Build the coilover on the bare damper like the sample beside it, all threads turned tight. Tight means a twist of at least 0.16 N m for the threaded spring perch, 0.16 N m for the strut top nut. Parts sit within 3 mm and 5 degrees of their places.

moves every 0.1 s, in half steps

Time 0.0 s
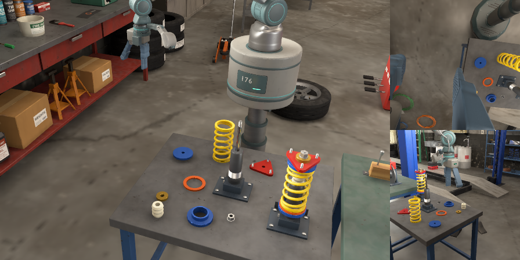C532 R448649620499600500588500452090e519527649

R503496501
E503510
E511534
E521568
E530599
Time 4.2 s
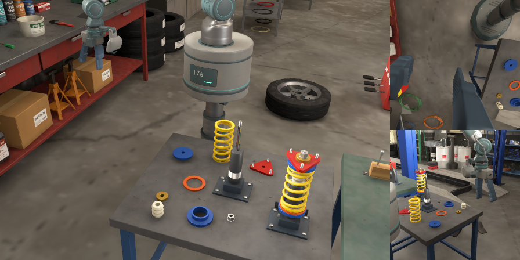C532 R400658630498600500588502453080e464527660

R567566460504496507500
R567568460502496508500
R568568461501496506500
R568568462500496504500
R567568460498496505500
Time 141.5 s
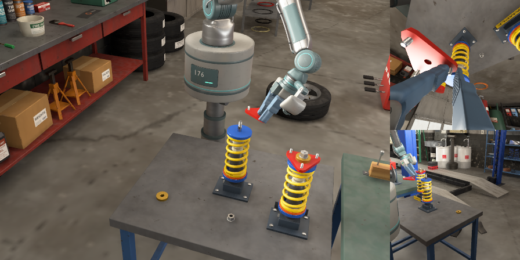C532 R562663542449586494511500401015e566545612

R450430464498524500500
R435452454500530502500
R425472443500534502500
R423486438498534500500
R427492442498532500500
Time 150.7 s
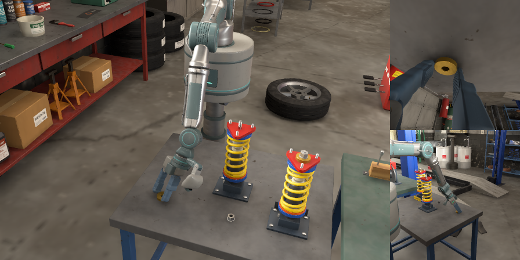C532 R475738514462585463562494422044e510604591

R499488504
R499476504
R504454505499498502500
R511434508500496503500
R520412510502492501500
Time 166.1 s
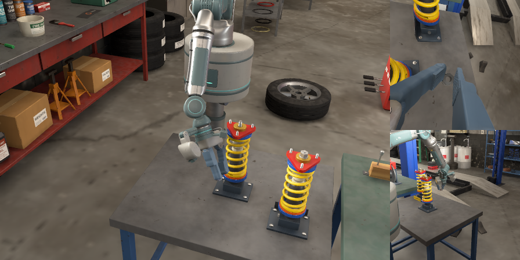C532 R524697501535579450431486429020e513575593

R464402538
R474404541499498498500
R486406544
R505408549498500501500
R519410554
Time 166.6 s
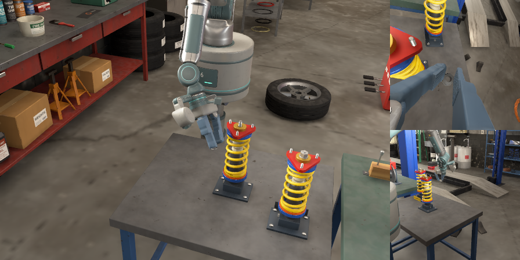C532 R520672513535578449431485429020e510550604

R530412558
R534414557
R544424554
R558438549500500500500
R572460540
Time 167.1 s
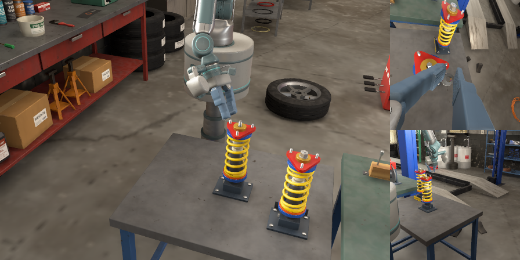C532 R532653526535578448431484430020e518529618

R576482532
R558502523504498499500
R537514515
R516518510
R505514506
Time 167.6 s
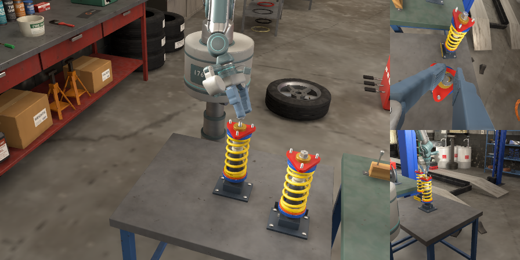C532 R544655530535579450431486429020e525527619

hold
R500500503
hold
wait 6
R500500503
R498502501
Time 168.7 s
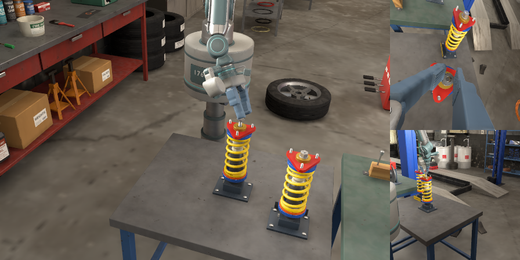C532 R544656530535579450431486429020e525528618

R498504501
R498506501
R498506501
R500506503
R500508503
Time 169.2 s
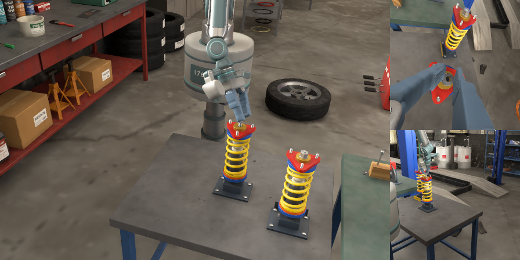C532 R544659530535579450431486429020e525529617

R500508503
R500508503
R499508506
R501506504
R500504503
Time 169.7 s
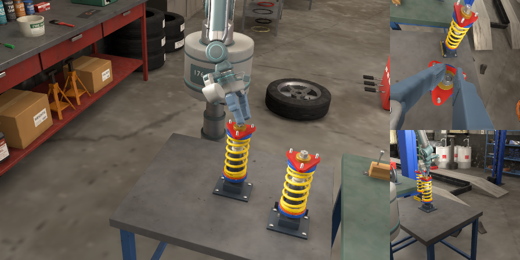C532 R544661530535579450431486429020e525531615

hold
R500502503
hold
hold
R500498503
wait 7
R500496503500500500518
hold
hold
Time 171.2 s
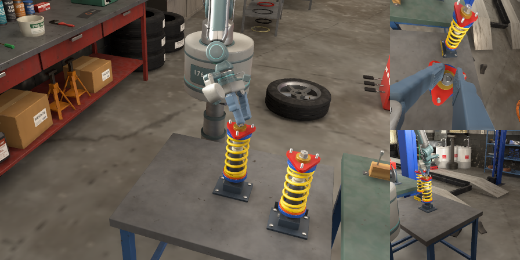C532 R544661530535579450431486429032e525531615

hold
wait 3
R498500504
R497500502
R494500499503500500500
R493496498505498503500
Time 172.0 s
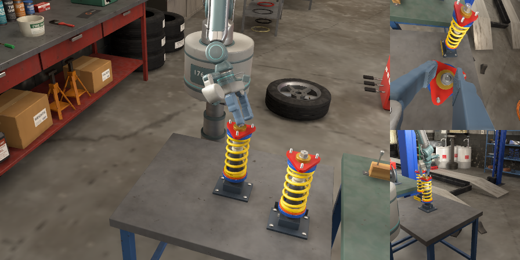C532 R543662529535580451431486428038e524531615

R494498499513496510500
R495500504521494514500
R495500504524494517500
R494502505523494520500
R495502506523494520500
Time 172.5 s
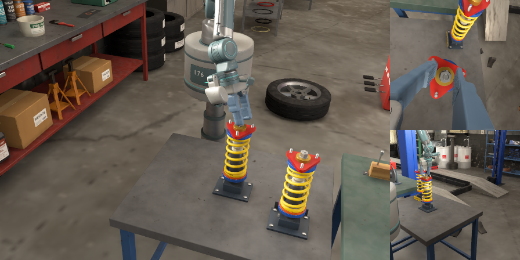C532 R542662529526591468437491423038e527532614

R496504508527492522500
R493504508533490528500
R494502505531480532500
R495500503525466529500
R499498503516444521500
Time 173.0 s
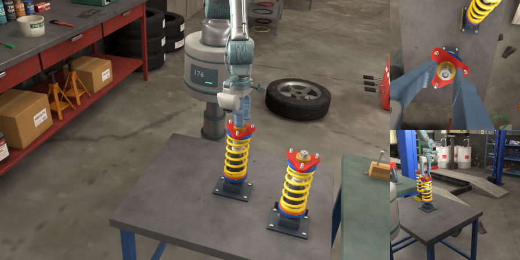C532 R541663530505600495453498412038e534540608

R505498502507422512500
R512498504502406506500
R515496505500398502500
R516498506500394498500
R515498509500394498500
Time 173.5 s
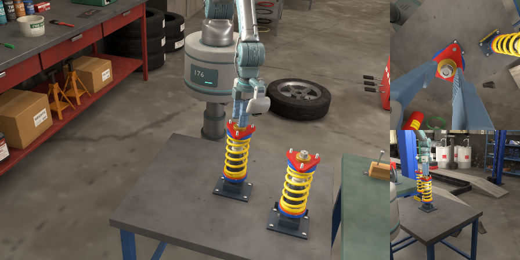C532 R545663530500600500538500407038e538542607

R512498513500394500500
R512496515498394499500
R507496516500394497500
R502496518502394499500
R501498519500394500500
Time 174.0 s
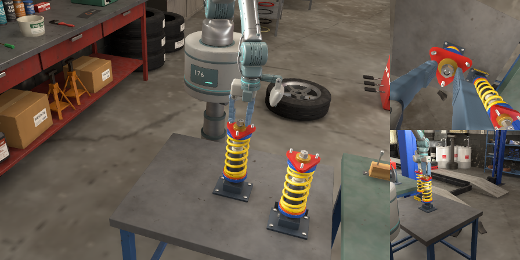C532 R547664533500600500598500483038e539540608

R500496520500394498500
R495496520500394498500
R492496517500394500500
R489498515500394500500
R486498512500394500500
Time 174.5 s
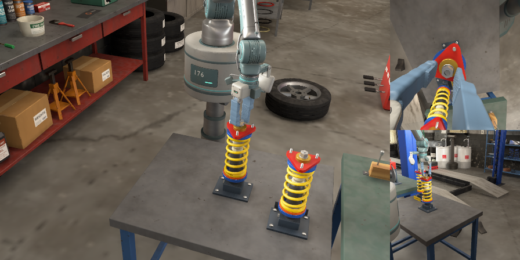C532 R546664537500600500567500574038e538538610

R484498512500394500500
R485496509500394500500
R484496503500392500500
R484496500500392500500
R484498499500394500500
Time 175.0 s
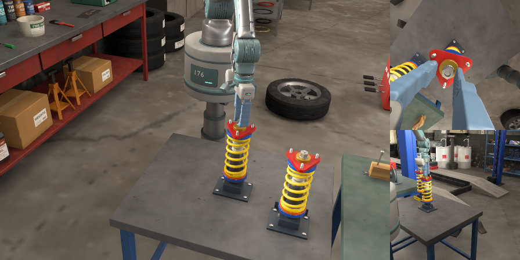C532 R542664538500600500473500596038e536537610

R485498496500394500500
R486496493500396500500
R489496491500402500500
R494498492500420500500
R497498495500444500500
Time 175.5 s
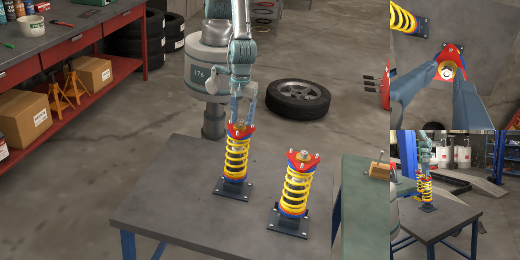C532 R539664535500600500407500537038e535538609

R497496499500470500500
hold
R499496502498498499500
hold
R499498504500500500500
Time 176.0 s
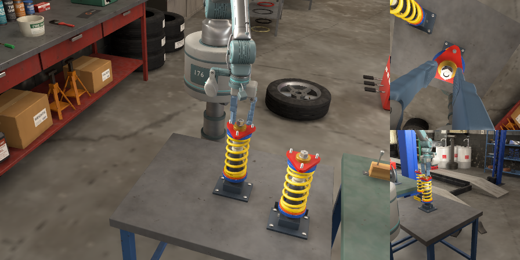C532 R538664535500600500403500524038e534538609

hold
hold
R500496502500498500500
R499496504500496500500
R499496504500494500500
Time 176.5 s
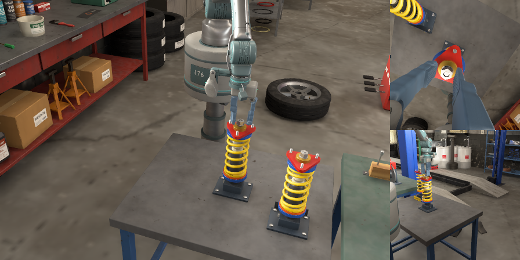C532 R539664535500600500403500522038e534539609

R498496502500492500500
hold
hold
R501498504498500500474
R507498503
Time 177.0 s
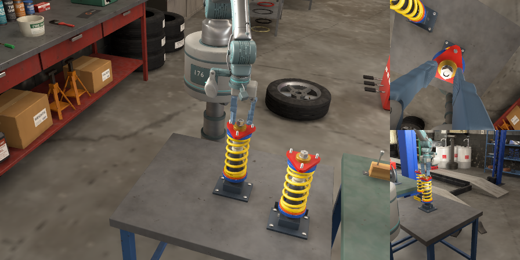C532 R539664535500600500402500519038e535539609

R512498500500502500500
R511498502500522500500
R503496506500548500500
R502496508499576498500
R505496509499598498500
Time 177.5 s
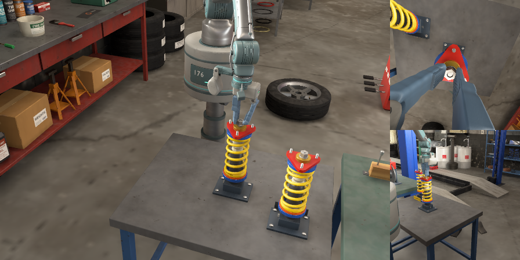C532 R541664536499600500413499550021e536539609

R507496508500608500500
R508496506500610500500
R508496503499610502500
R508496502499610502500
R508496500498610500500
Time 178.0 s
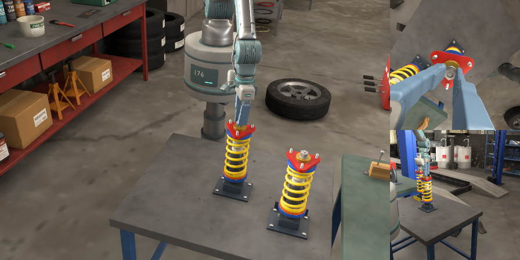C532 R543664537499600501498499600021e537538609

R508496498498610500500
R507496497498610500500
R506496493498610501500
R504496492498610501500
R503496491499608501500
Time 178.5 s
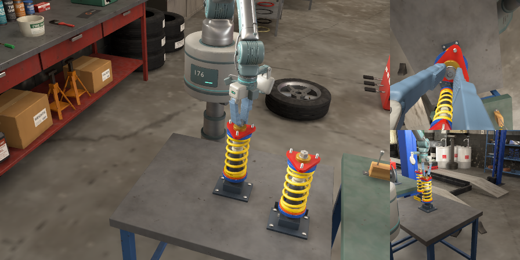C532 R545664536500600501585499552021e538539609

R501496491499608502500
R497498490499610502500
R495496491498610502500
R493496492498610502500
R492496494499610502500
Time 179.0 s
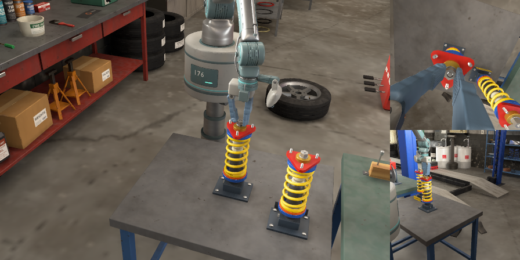C532 R545664533501600501589499454021e538540608

R490496494499610503500
R489496496500610503500
R488496498500608503500
R488496501501608503500
R487496503501610502500
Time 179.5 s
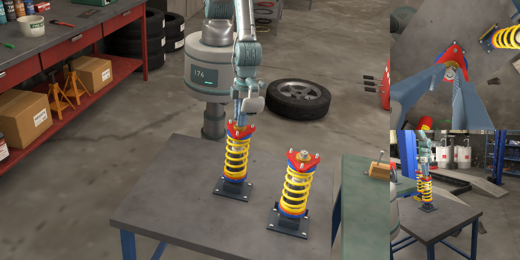C532 R543664532501600499505499400021e536541607

R488496505502610502500
R489496508503608504500
R490496508503608503500
R492498510503606501500
R496496510501586501500
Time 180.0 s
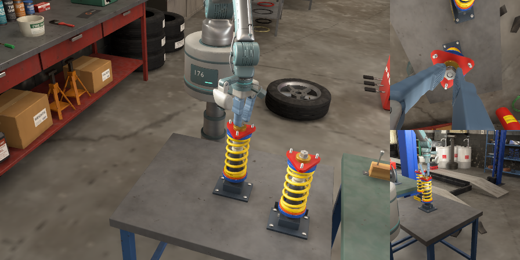C532 R541664533500600499418500443021e536540608

R497496508502562501500
R499496506500534500500
hold
hold
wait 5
R497494501500500500519
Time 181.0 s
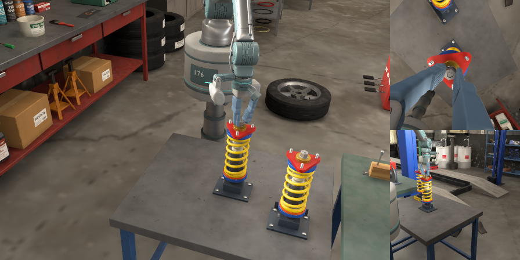C532 R540664533500600499405499470021e536540608

R494494500500496500500
R490494497501478498500
R490494492501456498500
R499498491500428500500
R509498491500404500500
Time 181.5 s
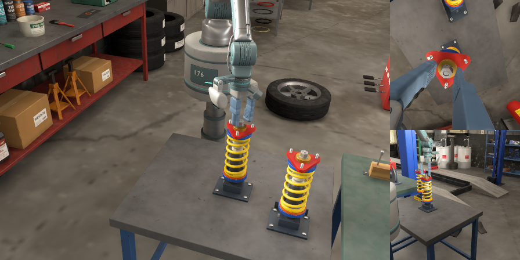C532 R539664531500600500420500441040e535541607

R513498492500394500500
R513496496499394499500
R513496499499394498500
R515496501499394498500
R515498504500394500500
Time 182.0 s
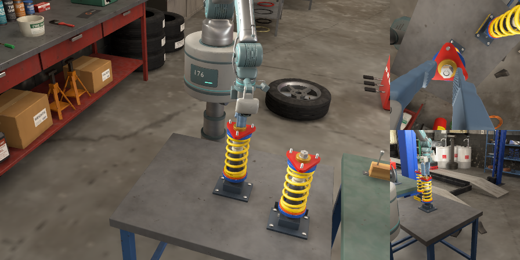C532 R543664530500600500507500400040e537542606

R516498507500394500500
R513498512501392498500
R511496514499392497500
R507496516498394499500
R507496518500394500500
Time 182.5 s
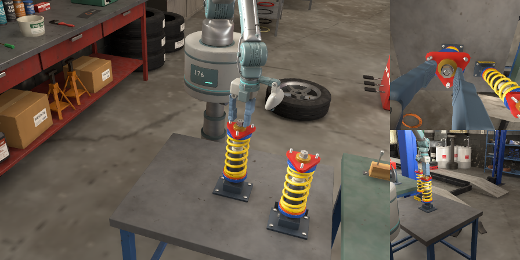C532 R547664532500600500588500453040e539541608

R503496519500394500500
R499496519499394498500
R496498520502394498500
R494498517500394500500
R491496516500394500500
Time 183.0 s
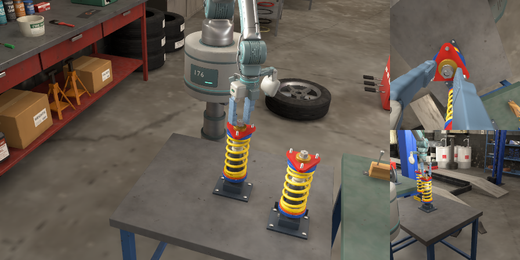C532 R547664536500600500587500550040e539538609

R489496515500394500500
R487498512500394500500
R484498509500392500500
R483496506500392500500
R483496504500394500500
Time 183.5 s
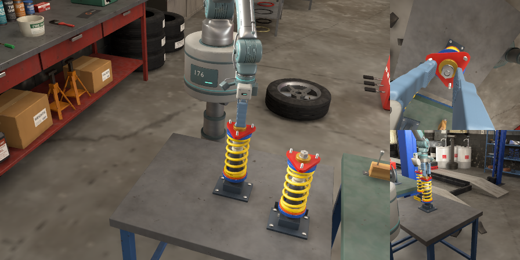C532 R543664538500600500504500600040e537537611

R484496501500394500500
R484496497500398500500
R486498497500418500500
R492498497500442500500
R496496499500468500500
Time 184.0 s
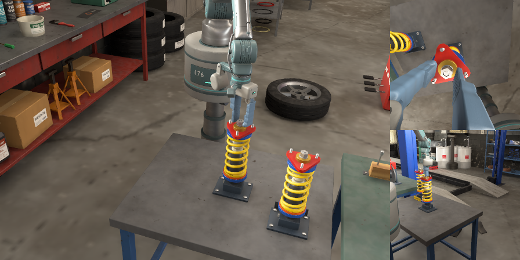C532 R540664537500600500429500571040e535537610

R499496501
hold
hold
hold
R504498499500500500473
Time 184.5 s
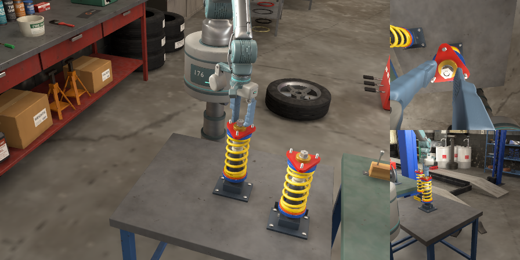C532 R540664537500600500426500567040e535537610

R509500495500504500500
R507500496500522500500
R504498502499544501500
R504496504497572500500
R506496505497596500500
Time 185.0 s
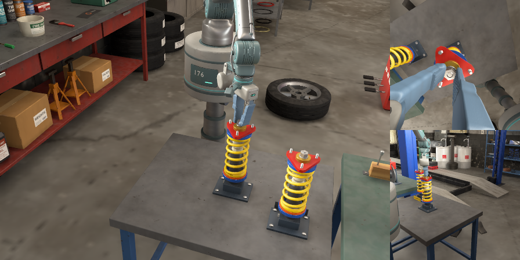C532 R542664537499600500460499592021e536538609

R507496504498606499500
R508496502498606499500
R506496501498606500500
R506496497498608500500
R505496496498608501500
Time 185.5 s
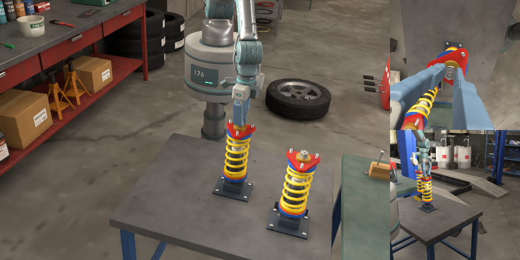C532 R544664537500600501556499583021e537539609

R504496495498606501500
R500496494498606501500
R501498493500606503500
R497496492501608503500
R496496493499608502500
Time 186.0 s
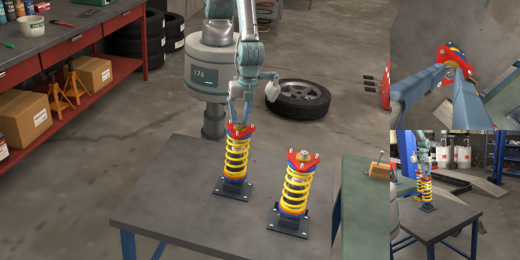C532 R546664534501600501600499496021e538540608

R494498494498606504500
R491498495499606504500
R490496495501606502500
R489498497501606502500
R487496498500606503500
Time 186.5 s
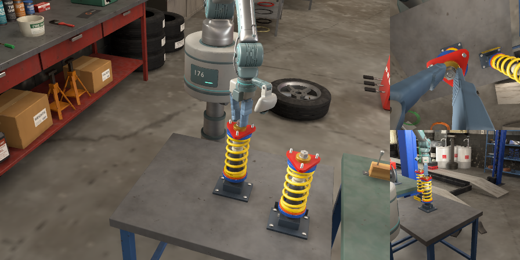C532 R544664532501600500550499413021e537541607

R487496501500606503500
R486496502501606503500
R487496505502608502500
R486496508502608502500
R487496509502606502500
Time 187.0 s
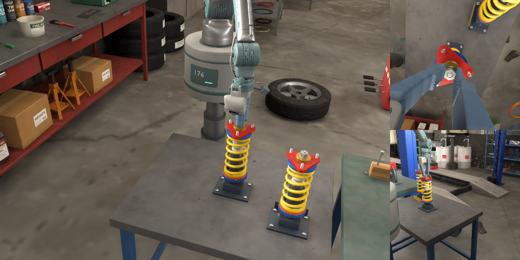C532 R542665532501600499453499412021e536541608

R489498511503606501500
R491498511503602501500
R494496511504582501500
R496496509504558501500
R497496507502532501500
